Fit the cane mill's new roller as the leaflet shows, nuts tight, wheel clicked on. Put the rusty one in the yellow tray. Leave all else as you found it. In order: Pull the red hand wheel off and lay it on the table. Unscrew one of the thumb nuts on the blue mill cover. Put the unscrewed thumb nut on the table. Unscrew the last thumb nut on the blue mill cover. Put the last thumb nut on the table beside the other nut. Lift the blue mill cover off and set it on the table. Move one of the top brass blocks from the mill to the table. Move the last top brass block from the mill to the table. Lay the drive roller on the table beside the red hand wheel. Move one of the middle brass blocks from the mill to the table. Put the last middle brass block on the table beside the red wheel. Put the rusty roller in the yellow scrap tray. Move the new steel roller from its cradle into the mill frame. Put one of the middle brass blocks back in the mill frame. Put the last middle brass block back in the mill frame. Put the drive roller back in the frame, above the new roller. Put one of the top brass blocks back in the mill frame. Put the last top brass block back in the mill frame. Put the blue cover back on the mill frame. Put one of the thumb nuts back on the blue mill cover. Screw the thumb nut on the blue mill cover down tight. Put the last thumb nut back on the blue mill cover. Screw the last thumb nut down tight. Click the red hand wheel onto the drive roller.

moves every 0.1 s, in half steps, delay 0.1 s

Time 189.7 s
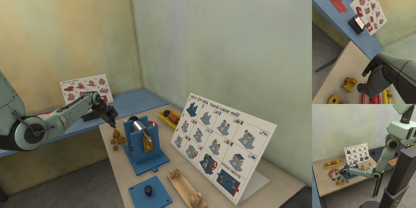C523 R422619468533594507479500598015t520532649i520579650m508553590r487549580e396556351

hold
hold
R500520500500502500500
R500540500
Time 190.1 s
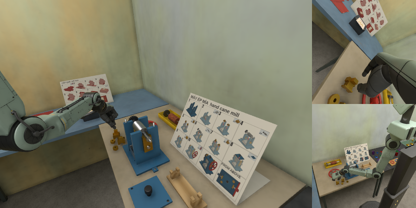C523 R422620468533594508478500598015t520532649i520579650m508553590r487549580e396556351

R501544501
R501536501
R500520500
hold
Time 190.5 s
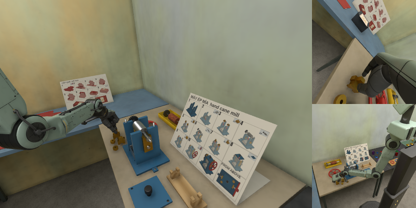C523 R422629468533594507479500598015t520532649i520579650m508553590r487549580e396556353

hold
Rt500503500i500499500
Rt500506500i501496500
hold
Rt500505500i501496500
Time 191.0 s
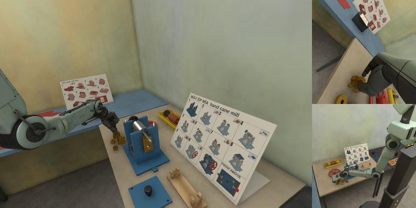C523 R422629468533594507478500598010t520536649i521577650m508552590r487549580e396556353

Rt500504500i500496500
Rt500504500i500496500
Rt499500500i500496500
Ri500496500
